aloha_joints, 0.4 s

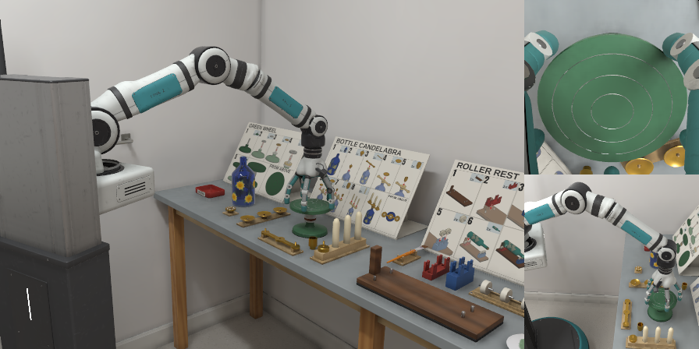R joints 31 58 65 0 56 -111, 646 -349 112, 0 0 -100, 17 99 0, 142, tips 0 -79 148, 74 -24 149, 46 64 149, -46 64 149, -74 -24 149. Torso joints 694. Camera -773 -975 601, 84 48 -25, 50 -87 1
[0.539, 1.012, 1.141, 0.004, 0.986, -1.943, 0.90, 0.000, -0.079, 0.148, 0.074, -0.024, 0.149, 0.046, 0.064, 0.149, -0.046, 0.064, 0.149, -0.074, -0.024, 0.149, 0.694]

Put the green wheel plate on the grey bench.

[0.537, 1.047, 1.133, -0.002, 0.957, -1.938, 0.90, 0.000, -0.075, 0.147, 0.073, -0.024, 0.147, 0.047, 0.064, 0.147, -0.047, 0.064, 0.147, -0.074, -0.024, 0.147, 0.694]
